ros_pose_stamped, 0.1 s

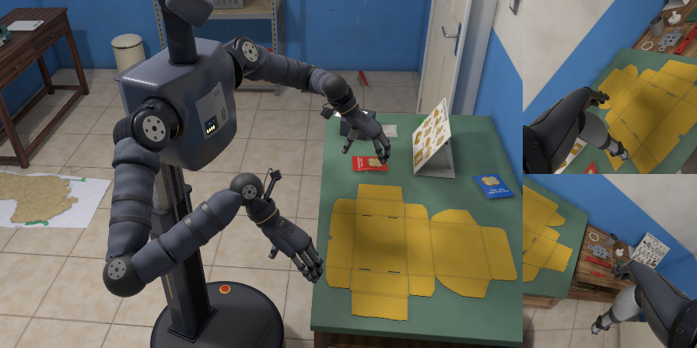R 473 -236 1096, 0 0 -100, 100 0 0, 96, tips 15 -12 123, 21 106 124, 4 106 125, -13 107 122, -28 104 102. L 473 235 1096, 0 0 -100, -100 0 0, 96, tips 15 12 123, 21 -106 124, 4 -106 125, -13 -107 122, -28 -104 102. Base. Camera 847 -983 1987, -41 68 -60, 88 47 -6
right_pose: {position: {x: 0.4730, y: -0.2363, z: 1.0956}, orientation: {x: -0.707, y: -0.707, z: 0.000, w: 0.001}}
right_gripper: {position: 0.0960}
right_thumb: {thumb_x: 0.0150, thumb_y: -0.0121, thumb_z: 0.1230}
right_index: {index_x: 0.0211, index_y: 0.1057, index_z: 0.1242}
right_middle: {middle_x: 0.0040, middle_y: 0.1064, middle_z: 0.1253}
right_ring: {ring_x: -0.0125, ring_y: 0.1068, ring_z: 0.1216}
right_little: {little_x: -0.0282, little_y: 0.1044, little_z: 0.1022}
left_pose: {position: {x: 0.4729, y: 0.2345, z: 1.0965}, orientation: {x: 0.708, y: -0.706, z: -0.001, w: 0.001}}
left_gripper: {position: 0.0960}
left_thumb: {thumb_x: 0.0150, thumb_y: 0.0120, thumb_z: 0.1231}
left_index: {index_x: 0.0211, index_y: -0.1057, index_z: 0.1242}
left_middle: {middle_x: 0.0040, middle_y: -0.1062, middle_z: 0.1253}
left_ring: {ring_x: -0.0126, ring_y: -0.1069, ring_z: 0.1215}
left_little: {little_x: -0.0282, little_y: -0.1044, little_z: 0.1022}
base: {forward: 0.0000, left: 0.0000, turn_left: 0.000}

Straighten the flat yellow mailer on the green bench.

right_pose: {position: {x: 0.4700, y: -0.2353, z: 1.0974}, orientation: {x: -0.707, y: -0.707, z: -0.001, w: 0.000}}
right_thumb: {thumb_x: 0.0149, thumb_y: -0.0120, thumb_z: 0.1231}
right_index: {index_x: 0.0211, index_y: 0.1056, index_z: 0.1243}
right_middle: {middle_x: 0.0039, middle_y: 0.1063, middle_z: 0.1253}
right_ring: {ring_x: -0.0126, ring_y: 0.1067, ring_z: 0.1216}
right_little: {little_x: -0.0282, little_y: 0.1043, little_z: 0.1022}
left_pose: {position: {x: 0.4701, y: 0.2354, z: 1.0976}, orientation: {x: 0.708, y: -0.706, z: 0.000, w: 0.001}}
base: {forward: 0.0427, left: 0.0000, turn_left: 0.000}
